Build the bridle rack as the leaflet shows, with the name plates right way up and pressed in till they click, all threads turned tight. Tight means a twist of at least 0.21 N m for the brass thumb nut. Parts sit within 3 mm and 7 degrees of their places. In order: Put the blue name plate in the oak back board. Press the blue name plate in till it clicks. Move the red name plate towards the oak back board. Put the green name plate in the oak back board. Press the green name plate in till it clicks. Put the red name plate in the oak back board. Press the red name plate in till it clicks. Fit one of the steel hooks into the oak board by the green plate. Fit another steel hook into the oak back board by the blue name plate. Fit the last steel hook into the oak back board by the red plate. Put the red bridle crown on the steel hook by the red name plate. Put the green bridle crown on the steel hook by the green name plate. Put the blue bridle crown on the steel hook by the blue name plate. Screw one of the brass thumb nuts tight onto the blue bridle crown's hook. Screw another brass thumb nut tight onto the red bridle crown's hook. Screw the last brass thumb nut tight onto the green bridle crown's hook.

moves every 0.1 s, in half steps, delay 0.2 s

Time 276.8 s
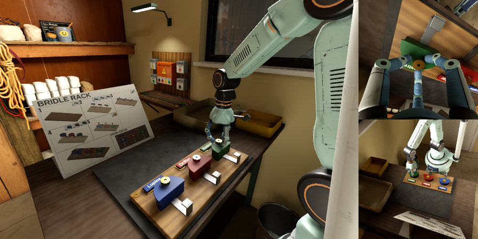C524 R541588397500600500432500427033t500475646i521512647m478512646e568475331

R500500500500394500500
R500500500502434501500
R500500500502476501500
hold
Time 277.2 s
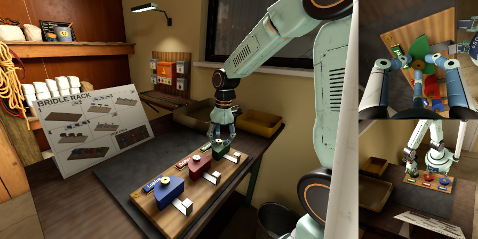C524 R541588397500600500507500400033t500475646i521512647m478512646e568475331

hold
R500500500500502500500t500504500i496497500m504498500
R500500500500504500500
R500500500500506500500t500504500i496498500m504498500
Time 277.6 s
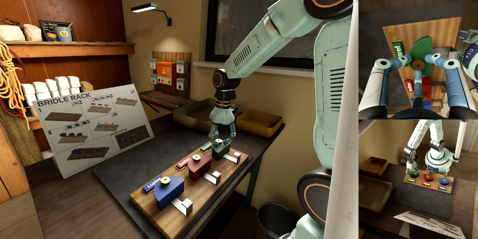C524 R541588397500600500518500402033t500475646i521512647m478512646e568475331

R500500500500512500500t500504500i495498500m502499500
R500500500500550500500t500504500i496498500m500500499
R500500500500590500500t500502499i496498498m504498498
R500500500500608500500t500504497i492496495m509495496
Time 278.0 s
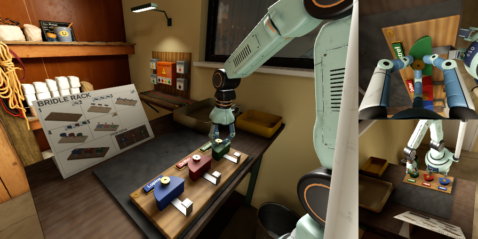C524 R541588397500600500512500401025t500480646i518510647m481511647e568475331

R501500498500610500500t500505497i490497495m510494496
R500498500500612500500t500505498i488497495m510493496
R500498500500614500500t500505498i488498495m510493495
R500498500500612500500
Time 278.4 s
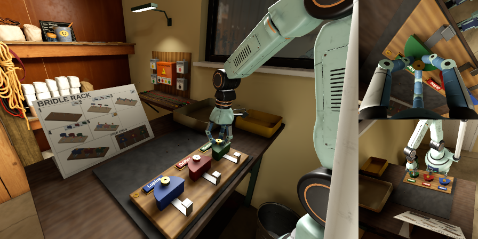C524 R541588397500600500443500418022t500482645i517507646m483511646e568475331

R500498500500612500500
R500498500500612500500i487498495
R500498500500612500500
R500498500500612500500
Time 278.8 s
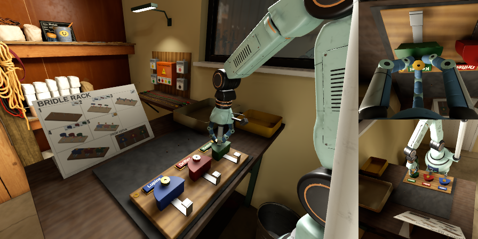C524 R541588397500600500401500487021t500482645i517508646m483510646e568475331

R500498500500612500500i487499495
R499498502500612500500
R499498502500612500500i487499494
R500498500500610500500
